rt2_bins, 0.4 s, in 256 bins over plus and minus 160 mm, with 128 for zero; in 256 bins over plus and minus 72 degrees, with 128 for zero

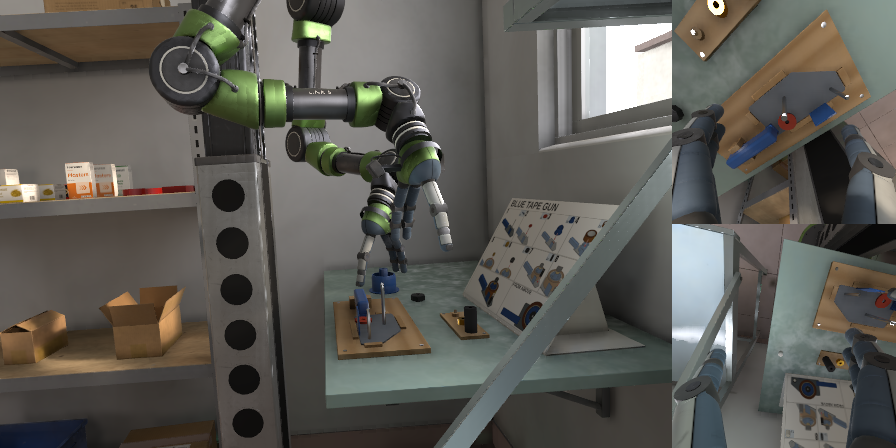R 216 -269 242, 0 0 -100, -26 96 0, 126, tips 0 -75 146, 12 74 147, -12 74 147. L 181 -31 134, 0 0 -100, -70 -71 0, 126, tips 0 74 146, 12 -73 147, -12 -74 147. Base. Camera 53 -958 338, 4 99 -10, 100 -4 -6

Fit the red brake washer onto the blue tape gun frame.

0 128 128 128 128 128 128 0 128 128 128 128 128 128 128 128 128 121 132 124 128 128 122 54 128 115 128 128 142 129 128 141 128 128 128 128
